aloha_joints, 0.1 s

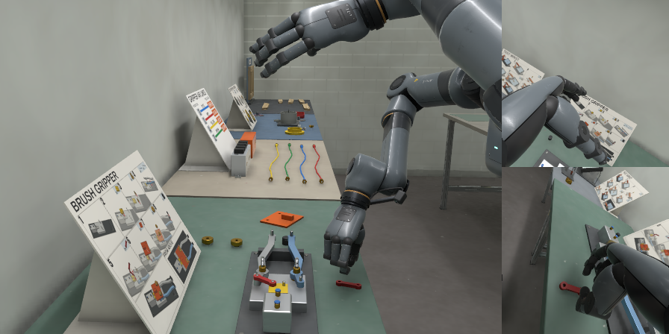R joints 36 81 -81 135 26 -29 36, 394 -134 40, 1 0 -100, 59 81 0, 10, tips 17 28 107, 26 65 109, 6 44 75, -13 40 66. L joints 77 57 -33 119 -127 89 -54, 541 3 500, 49 -68 -55, -80 -60 4, 96, tips 17 13 122, 29 -106 123, 6 -107 125, -18 -107 121. Torso joints 683. Base. Camera 599 853 505, 0 -97 -23, -100 0 0
[1.339, 0.997, -0.580, 2.070, -2.215, 1.550, -0.948, 1.00, 0.017, 0.013, 0.122, 0.029, -0.106, 0.123, 0.006, -0.107, 0.125, -0.018, -0.107, 0.121, 0.626, 1.416, -1.417, 2.360, 0.458, -0.509, 0.622, 0.10, 0.017, 0.028, 0.107, 0.026, 0.065, 0.109, 0.006, 0.044, 0.075, -0.013, 0.040, 0.066, 0.683, 0.000, 0.000, 0.000]

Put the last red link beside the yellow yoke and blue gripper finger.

[1.339, 0.998, -0.579, 2.070, -2.214, 1.550, -0.949, 1.00, 0.017, 0.013, 0.122, 0.029, -0.106, 0.124, 0.006, -0.107, 0.125, -0.018, -0.107, 0.121, 0.631, 1.404, -1.424, 2.345, 0.475, -0.509, 0.615, 0.10, 0.017, 0.029, 0.107, 0.025, 0.065, 0.109, 0.006, 0.044, 0.075, -0.013, 0.040, 0.066, 0.683, 0.000, 0.000, 0.000]
